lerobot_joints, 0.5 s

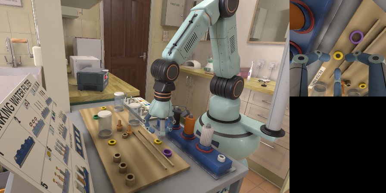R joints -5 11 119 -2 41 4, 378 33 48, -2 0 -100, 100 3 -2, 40, tips 0 -28 133, 24 14 133, -24 13 133. Torso joints 221. Base. Camera 719 475 382, -49 -82 -31, -87 50 6
{"j1.pos": -5.0, "j2.pos": 11.0, "j3.pos": 119.3, "j4.pos": -1.5, "j5.pos": 40.8, "j6.pos": 4.4, "grip.pos": 28, "thumb_x.pos": 0.0, "thumb_y.pos": -28.0, "thumb_z.pos": 132.6, "index_x.pos": 24.1, "index_y.pos": 13.8, "index_z.pos": 132.7, "middle_x.pos": -24.4, "middle_y.pos": 13.5, "middle_z.pos": 132.6, "t1.pos": 220.9, "forward.pos": 0.0, "left.pos": 0.0, "turn_left.pos": 0.0}

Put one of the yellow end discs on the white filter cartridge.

{"j1.pos": -4.9, "j2.pos": 12.3, "j3.pos": 120.5, "j4.pos": -1.6, "j5.pos": 37.5, "j6.pos": 7.2, "grip.pos": 28, "thumb_x.pos": 0.0, "thumb_y.pos": -28.0, "thumb_z.pos": 132.7, "index_x.pos": 24.0, "index_y.pos": 14.1, "index_z.pos": 132.2, "middle_x.pos": -24.6, "middle_y.pos": 13.5, "middle_z.pos": 132.7, "t1.pos": 220.9, "forward.pos": -0.2, "left.pos": 0.1, "turn_left.pos": 0.0}
